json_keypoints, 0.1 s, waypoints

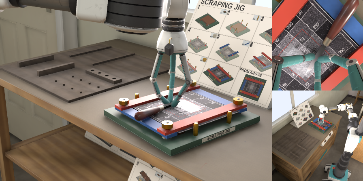R 460 -483 49, -3 0 -100, 15 99 0, 5, tips 0 -13 199, 2 5 198, -7 4 198. Base. Camera -529 -984 508, 80 49 -36, 52 -85 0
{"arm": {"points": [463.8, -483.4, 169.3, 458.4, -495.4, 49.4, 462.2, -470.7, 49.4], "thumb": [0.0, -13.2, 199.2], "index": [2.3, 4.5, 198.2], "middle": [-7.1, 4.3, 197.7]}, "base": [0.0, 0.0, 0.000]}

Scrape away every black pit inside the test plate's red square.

{"arm": {"points": [445.7, -525.8, 165.3, 437.4, -532.3, 45.3, 447.5, -515.0, 45.4], "thumb": [0.0, -6.0, 197.6], "index": [-2.6, -1.4, 195.9], "middle": [-2.2, 1.7, 196.6]}, "base": [0.0, 0.6, -0.001]}
